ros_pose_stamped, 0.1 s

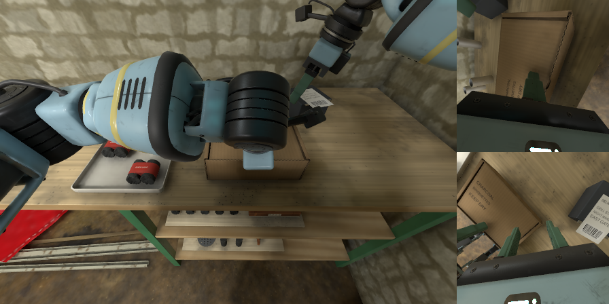R 641 -146 984, 10 28 -95, 88 -47 -5, 54. L 513 -50 917, 58 -15 -80, -81 -4 -58, 0. Base. Head 3 46. Camera 228 4 1196, 69 4 -72, 5 -100 0
right_pose: {position: {x: 0.6409, y: -0.1460, z: 0.9840}, orientation: {x: -0.848, y: -0.508, z: -0.116, w: 0.097}}
right_gripper: {position: 0.0536}
left_pose: {position: {x: 0.5135, y: -0.0496, z: 0.9170}, orientation: {x: -0.669, y: 0.673, z: -0.273, w: 0.161}}
left_gripper: {position: 0.0000}
base: {forward: 0.0000, left: 0.0000, turn_left: 0.000}
head: {pan: 0.052, tilt: 0.810}

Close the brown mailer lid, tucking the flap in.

right_pose: {position: {x: 0.6423, y: -0.1922, z: 0.9888}, orientation: {x: -0.794, y: -0.581, z: -0.177, w: 0.014}}
right_gripper: {position: 0.0440}
left_pose: {position: {x: 0.5087, y: -0.0338, z: 0.9461}, orientation: {x: -0.670, y: 0.673, z: -0.270, w: 0.159}}
left_gripper: {position: 0.0120}
base: {forward: 0.0001, left: 0.0000, turn_left: 0.000}
head: {pan: 0.053, tilt: 0.812}
